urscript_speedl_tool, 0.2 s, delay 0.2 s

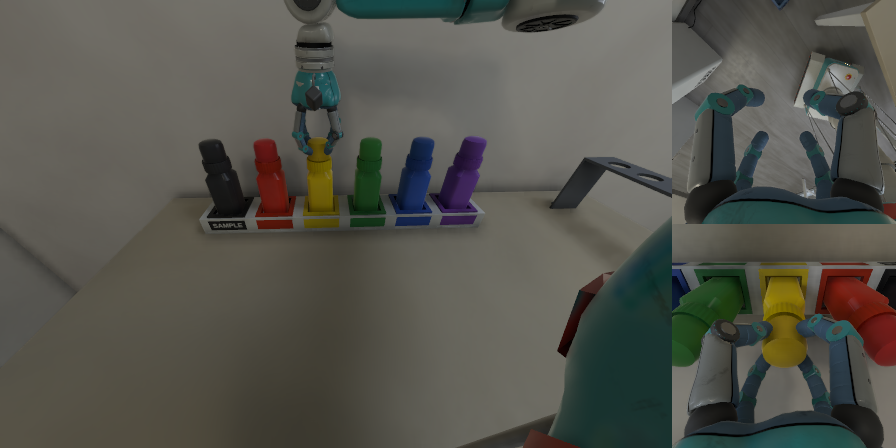R -34 151 445, -1 99 10, -73 -8 68, 36, tips 0 -24 122, 24 0 121, 0 26 122, -25 0 122. L -471 87 -197, 2 100 -2, -13 2 99, 54, tips 0 34 123, 34 0 123, 0 -33 123, -34 0 123. Base. Head -38 38. Camera 336, 0 62 79, 100 0 0

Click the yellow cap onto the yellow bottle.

speedl(in_tool([0.001, -0.002, 0.029, 0.00, 0.00, 0.00]), a=5) # right
rq_move(213) # right
set_thumb([0.000, 0.000, 0.000]) # right
set_index([0.000, 0.000, 0.000]) # right
set_middle([0.000, 0.000, 0.000]) # right
set_ring([0.000, 0.000, 0.000]) # right
speedl(in_tool([0.000, 0.000, 0.000, 0.00, 0.00, 0.00]), a=5) # left
rq_move(146) # left
set_thumb([0.000, 0.000, 0.000]) # left
set_index([0.000, 0.000, 0.000]) # left
set_middle([0.000, 0.000, 0.000]) # left
set_ring([0.000, 0.000, 0.000]) # left
set_base([0.000, 0.000, 0.00])
set_head([0.00, 0.00])
